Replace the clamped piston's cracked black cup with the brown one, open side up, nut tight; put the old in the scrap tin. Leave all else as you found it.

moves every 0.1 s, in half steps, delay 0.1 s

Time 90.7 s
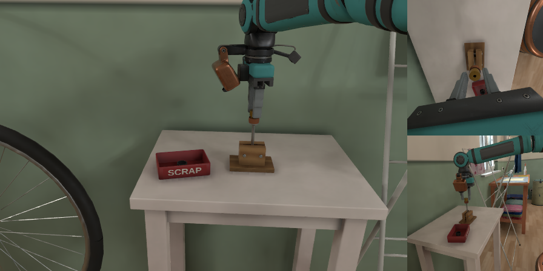C522 R536565453500600500524500403034

R501496498500350500500
R500496497500352500500
R500496497500366500500
R501496497500384500500
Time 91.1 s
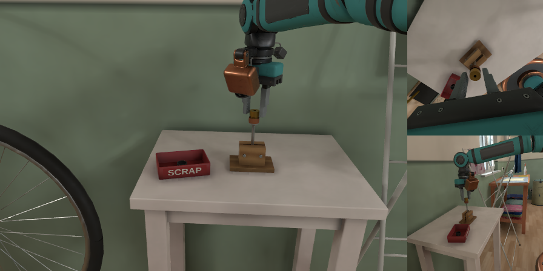C522 R536565453500600500588500452034

R501496497500422500500
hold
hold
hold
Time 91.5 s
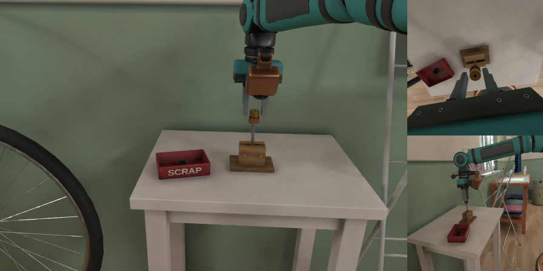C522 R536564453500600500600500502034

hold
R500498498500500500466
hold
hold
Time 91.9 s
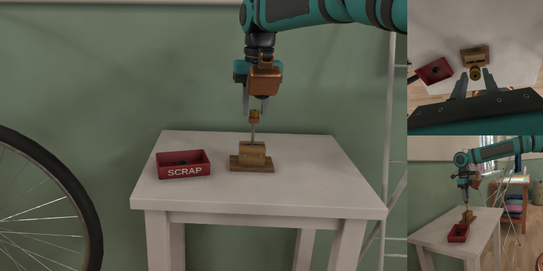C522 R536564453500600500600500504023

hold
hold
hold
R500498496500530500500
R500498496500564500500
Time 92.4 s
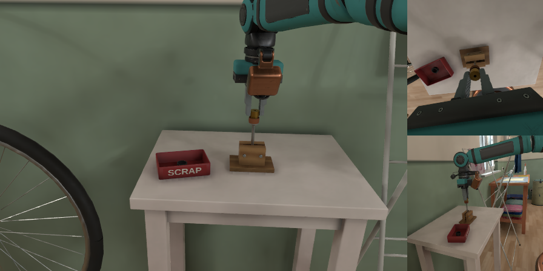C522 R536564453500600500600500501022

R500498496500602500500
R500498498500628500500
R501498498500642500500
R501498497500650500500
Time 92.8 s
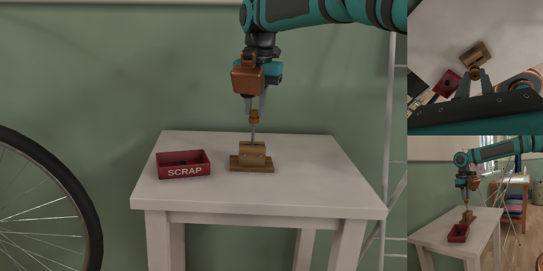C522 R536564453500600500587500451022

R500498497500650500500
R500498497500650500500
R500498496500650500500
R501498496500650500500
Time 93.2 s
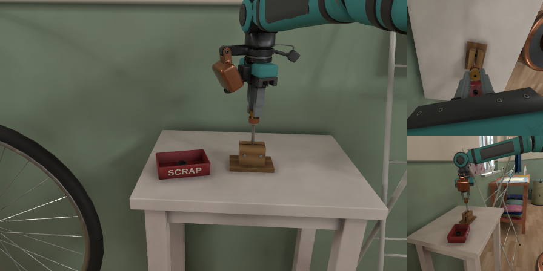C522 R536565453500600500513500401022

R501498496500652500500
R502498496500652500500
R501498496500652500500
R500498496500650500500
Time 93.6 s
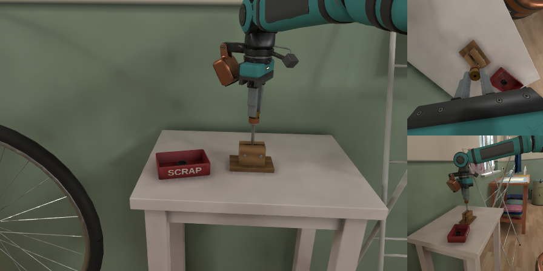C522 R536565453500600500443500418022

R502498496500650500500
R501498496500650500500
R500498496500652500500
R501498496500652500500
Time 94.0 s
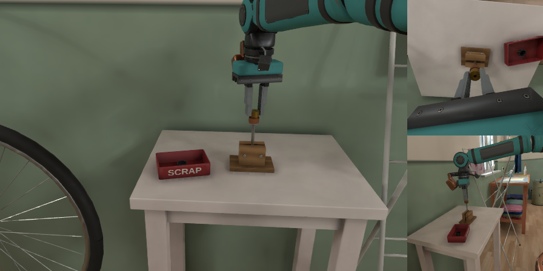C522 R536565453500600500401500486022

R500498496500652500500
R499498496500650500500
R500498496500650500500
R499498496500650500500
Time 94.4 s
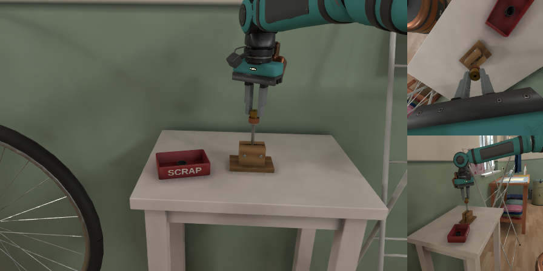C522 R536565453500600500423500564022

R500498497500652500500
R500498496500652500500
R500498496500652500500
R501498496500650500500
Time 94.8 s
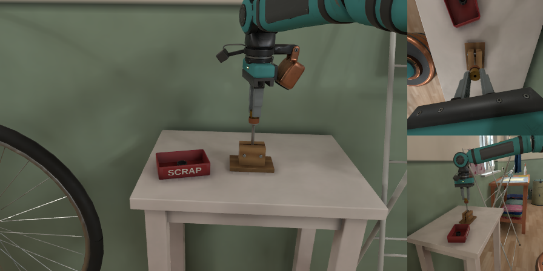C522 R536565453500600500496500600022

R500498496500650500500
R499498496500648500500
R500498496500636500500
R500498497500616500500
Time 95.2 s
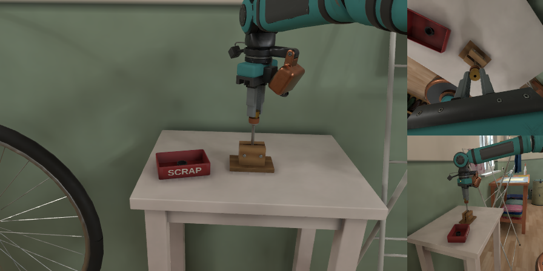C522 R536565453500600500577500564022

R500498497500578500500
R499498497500542500512
hold
hold
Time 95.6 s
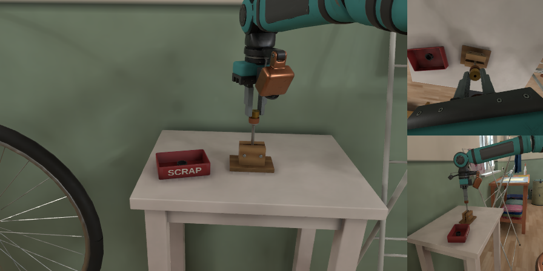C522 R536565453500600500594500534034

hold
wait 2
R501498496500468500500
R501498496500436500500
R501498496500398500500
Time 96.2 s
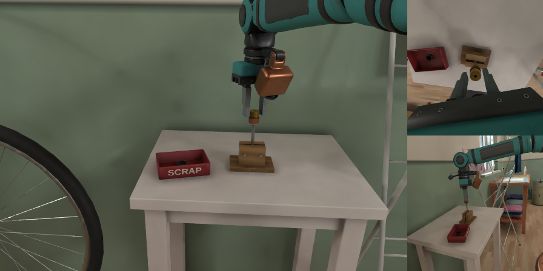C522 R536565453500600500591500541034

R501496498502374501500
R501496498502358501500
R501496499501352501500
R501496497500348500500
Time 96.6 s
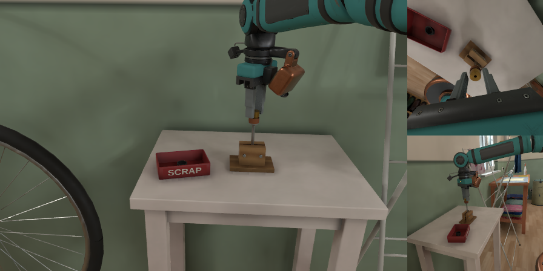C522 R536565453500600500546500589034

R501496497500348500500
R500498498500348500500
R500498498502350500500
R501498496502350501500
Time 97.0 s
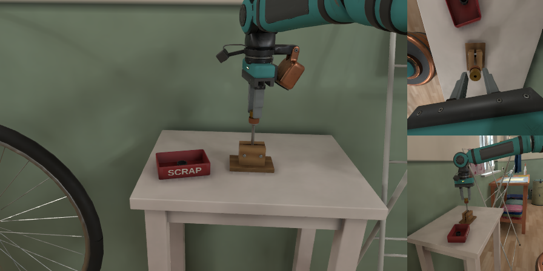C522 R536565453500600499474501597034

R502496496502350501500
R501496496500348500500
R500496497500348500500
R501498497500348500500
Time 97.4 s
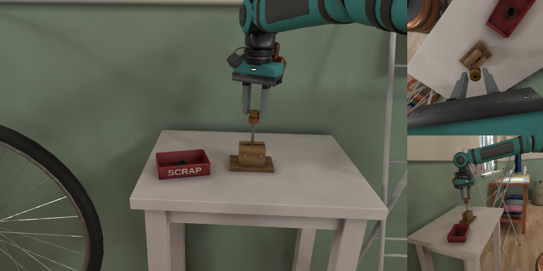C522 R536565453500600500411500546034

R501498498501350502500
R502498498500350502500
R500496498500350502500
R501496498500348500500
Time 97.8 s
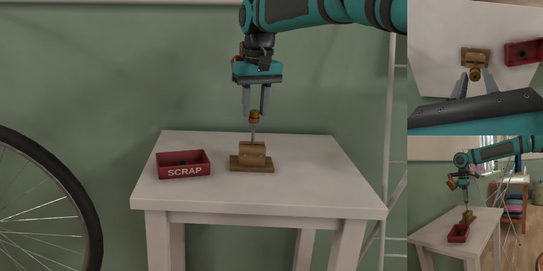C522 R536565453500600499410500456034

R501496498500348500500
R500498497500348500500
R501498497500350500500
R501498497501350502500
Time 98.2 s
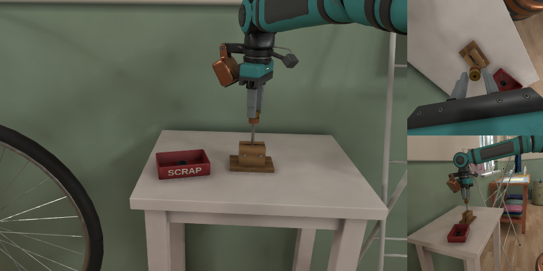C522 R536565453501600500473500404034

R502496498500350502500
R502496498500348500500
R500496498500348500500
R501496498500348500500
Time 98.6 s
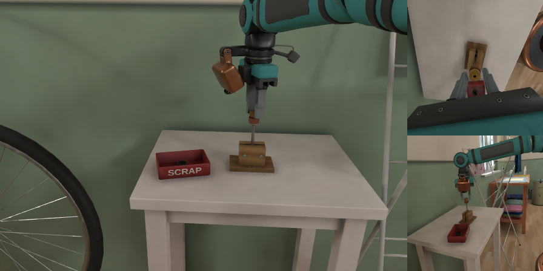C522 R536565453500600500544500410034

R500496497500352500500
R500498497500366500500
R501498497500386500500
R501498497500424500500
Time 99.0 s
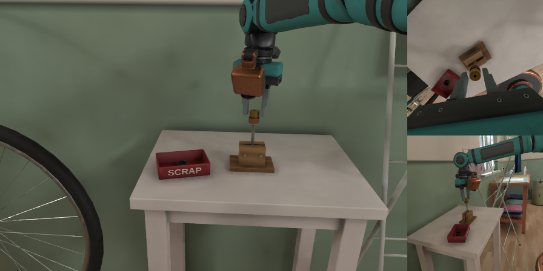C522 R536565453500600500596500470034

R502496498500458500500
hold
hold
hold
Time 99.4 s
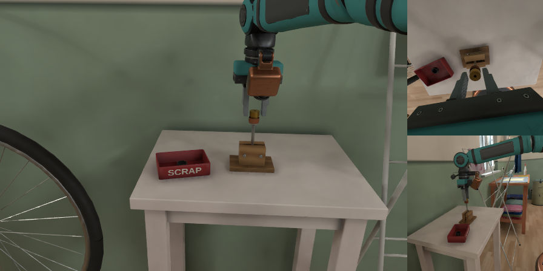C522 R536565453500600500600500504034

R500498498500500500466
hold
hold
hold
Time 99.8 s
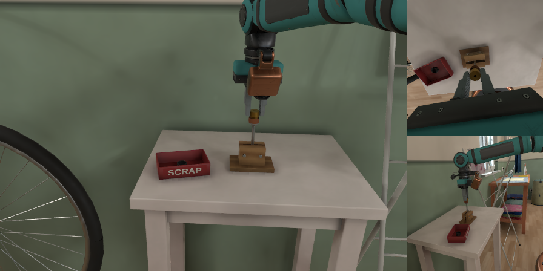C522 R536565453500600500600500504023

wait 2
R500498496500530500500
R500498496500564500500
R500498496500602500500
R500498496500628500500
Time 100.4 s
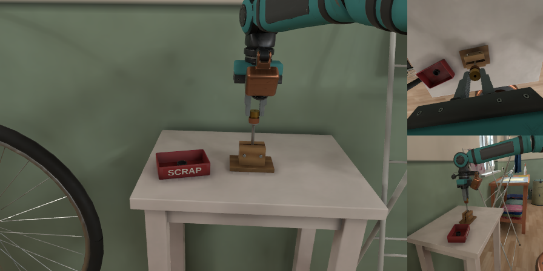C522 R536565453500600500600500492023

R501498498500642500500
R501498497500648500500
R501498497499650498500
R501498496499650499500
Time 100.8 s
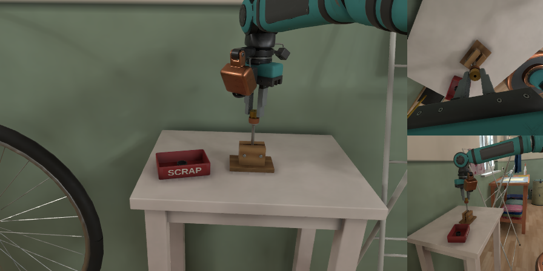C522 R536565453500600500569500427023

R500498496498652499500
R501498496498652499500
R501498496498652500500
R502498496498650500500
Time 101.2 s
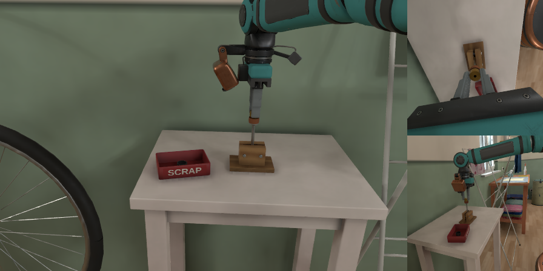C522 R536565453500600500482500402023

R501498496498650501500
R500498496498650501500
R500498494498652501500
R501498496499652502500
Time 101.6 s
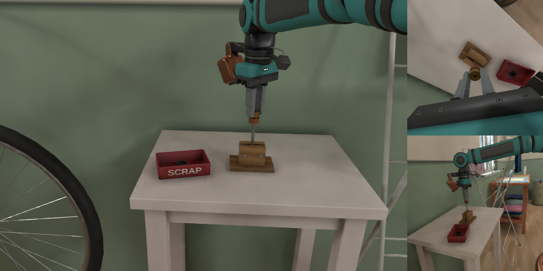C522 R536565453500600500421500438023

R500498496500652500500
R501498496500650500500
R500498496500650500500
R499498496500650500500
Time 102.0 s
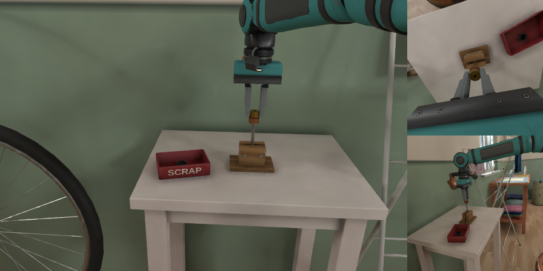C522 R536565453500600500402500517023

R500498496500652500500
R499498496500652500500
R499498496500652500500
R500498496500650500500
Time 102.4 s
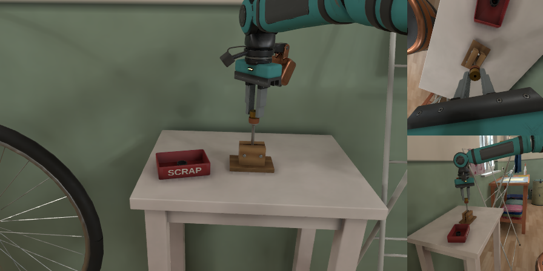C522 R536565453500600500456500590023

R500498496500650500500
R501498496500650500500
R500498496500650500500
R499498496500648500500
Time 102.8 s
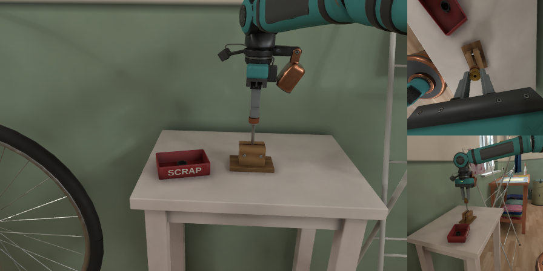C522 R536565453500600500526500596023

R500498496500636500500
R500498497500616500500
R500498497500578500500
R499498497500542500510
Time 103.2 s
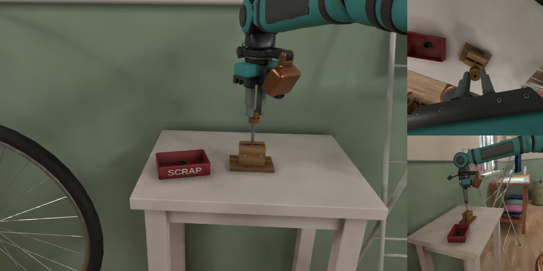C522 R536565453500600500589500545023

hold
hold
hold
hold
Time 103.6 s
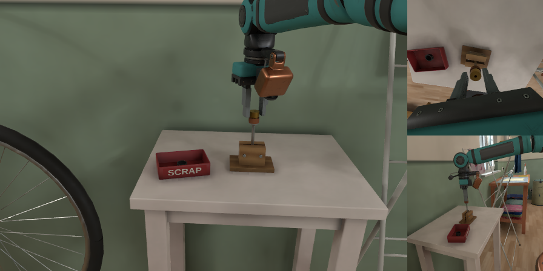C522 R535565453500600500594500534033

hold
R501498496500470500500
R501498496500438500500
R501498496500402500500
R501496498500378500500
